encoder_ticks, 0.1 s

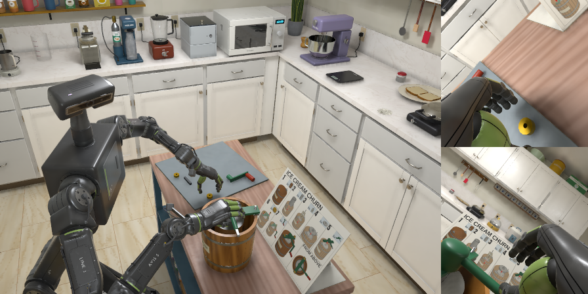R joints 36 54 -38 127 26 -36 40, 513 -121 1083, 60 38 -71, 60 38 71, 39, tips 15 20 124, 21 74 126, 4 74 126, -12 75 122, -27 77 109. L joints 19 63 -41 125 25 -73 67, 418 296 858, 0 0 -100, -97 -22 0, 65, tips 15 -7 124, 20 -87 126, 4 -87 126, -13 -87 122, -28 -89 109. Torso joints 448. Base. Camera 489 -1047 1946, -1 84 -54, 100 3 1
2462,2658,1610,3495,2346,1634,2500,39,15,20,124,21,74,126,4,74,126,-12,75,122,-27,77,109,2264,2763,1586,3468,2328,1214,2808,65,15,-7,124,20,-87,126,4,-87,126,-13,-87,122,-28,-89,109,448,0,0,2048

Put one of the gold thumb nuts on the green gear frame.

2462,2658,1611,3497,2346,1632,2501,40,15,19,124,21,74,126,4,74,126,-12,75,122,-27,78,109,2266,2759,1585,3468,2326,1211,2807,65,15,-7,124,20,-87,126,4,-86,126,-13,-87,122,-28,-89,109,448,0,0,2048
